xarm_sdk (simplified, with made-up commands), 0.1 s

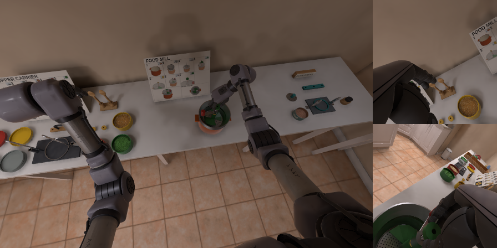R 548 -327 218, 0 1 -100, 0 100 1, 25, tips 15 26 125, 22 66 126, 5 66 126, -12 43 56, -28 40 51. L 602 236 462, 0 0 -100, -100 0 0, 96, tips 15 12 123, 26 -105 124, 5 -106 125, -16 -106 122, -40 -102 103. Base. Camera 215 -21 930, 38 -14 -92, -35 -94 0
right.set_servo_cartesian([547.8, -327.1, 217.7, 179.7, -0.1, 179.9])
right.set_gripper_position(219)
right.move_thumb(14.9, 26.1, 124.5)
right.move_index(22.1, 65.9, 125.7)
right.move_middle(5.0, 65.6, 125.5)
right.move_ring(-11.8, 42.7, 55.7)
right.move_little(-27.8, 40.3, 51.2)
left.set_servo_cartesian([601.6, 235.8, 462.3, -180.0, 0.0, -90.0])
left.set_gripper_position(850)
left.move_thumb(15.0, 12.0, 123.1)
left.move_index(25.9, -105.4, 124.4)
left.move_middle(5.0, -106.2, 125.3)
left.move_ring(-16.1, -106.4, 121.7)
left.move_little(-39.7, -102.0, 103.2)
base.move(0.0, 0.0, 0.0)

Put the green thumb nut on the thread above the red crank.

right.set_servo_cartesian([547.8, -327.1, 211.7, 179.7, -0.1, 179.9])
right.set_gripper_position(86)
right.move_thumb(15.9, 38.3, 121.5)
right.move_index(21.2, 59.0, 123.8)
right.move_middle(5.0, 59.6, 123.4)
right.move_ring(-11.7, 42.8, 55.6)
right.move_little(-27.6, 40.4, 51.2)
left.set_servo_cartesian([601.6, 235.8, 462.5, -180.0, 0.0, -90.0])
